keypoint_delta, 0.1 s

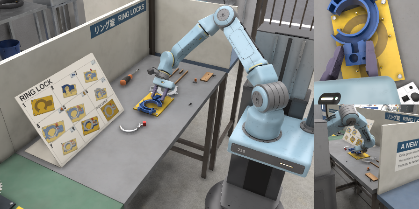R -15 789 1264, -40 66 -64, -85 1 53, 44. Camera 1679, 0 55 83, 100 0 0

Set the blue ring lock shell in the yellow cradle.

R500492526500500504514500489
